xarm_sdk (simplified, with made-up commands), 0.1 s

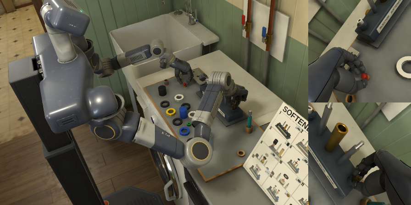R 616 -105 946, 1 -3 -100, 91 42 -1, 8, tips 15 34 124, 24 57 125, 6 57 126, -10 43 56, -22 42 51. L 539 229 893, 0 0 -100, -90 43 0, 16, tips 15 -31 125, 24 -63 126, 6 -62 126, -10 -40 66, -22 -39 60. Base. Camera 44 -940 1839, 20 74 -64, 92 -37 -15
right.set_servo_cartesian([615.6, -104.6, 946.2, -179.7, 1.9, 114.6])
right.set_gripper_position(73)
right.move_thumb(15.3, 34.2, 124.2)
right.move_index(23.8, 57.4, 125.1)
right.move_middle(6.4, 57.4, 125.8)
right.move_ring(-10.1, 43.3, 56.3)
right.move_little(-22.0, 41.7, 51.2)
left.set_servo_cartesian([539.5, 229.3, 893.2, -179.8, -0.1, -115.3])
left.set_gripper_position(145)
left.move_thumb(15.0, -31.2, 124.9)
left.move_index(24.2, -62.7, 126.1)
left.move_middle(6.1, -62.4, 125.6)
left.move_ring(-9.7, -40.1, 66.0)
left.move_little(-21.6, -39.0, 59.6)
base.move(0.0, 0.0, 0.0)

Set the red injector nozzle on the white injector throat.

right.set_servo_cartesian([615.5, -104.6, 945.0, -179.6, 1.9, 114.6])
right.set_gripper_position(88)
right.move_thumb(15.3, 32.5, 124.2)
right.move_index(23.8, 58.9, 125.1)
right.move_middle(6.5, 58.9, 125.9)
right.move_ring(-10.2, 43.5, 56.2)
right.move_little(-21.6, 41.7, 51.7)
left.set_servo_cartesian([539.4, 229.2, 885.3, -179.8, 0.0, -115.4])
left.set_gripper_position(55)
left.move_thumb(15.0, -37.1, 124.4)
left.move_index(23.7, -55.7, 125.5)
left.move_middle(6.1, -56.5, 125.1)
left.move_ring(-9.7, -40.2, 65.9)
left.move_little(-21.0, -39.1, 58.9)
